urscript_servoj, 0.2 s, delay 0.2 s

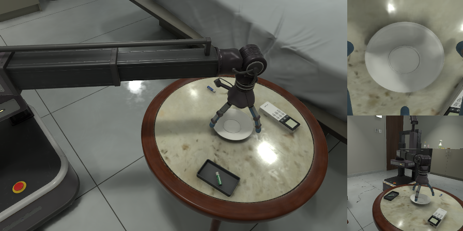R joints -54 248 248 0 -90 -17, 597 760 472, 0 0 -100, 31 95 0, 142, tips 0 -90 142, 78 44 142, -77 44 143. Torso joints 238. Camera 901 212 1151, -50 43 -75, 65 76 1
servoj([-0.9467, 0.248, 0.248, 0.0007, -1.5704, -0.3049])
rq_move(0)
set_thumb([0.000, -0.090, 0.142])
set_index([0.078, 0.044, 0.142])
set_middle([-0.077, 0.044, 0.143])
set_torso([0.238])

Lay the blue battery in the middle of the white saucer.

servoj([-0.9506, 0.245, 0.245, -0.0012, -1.5488, -0.3054])
set_thumb([0.000, -0.086, 0.144])
set_index([0.076, 0.044, 0.143])
set_middle([-0.074, 0.043, 0.145])
set_torso([0.242])
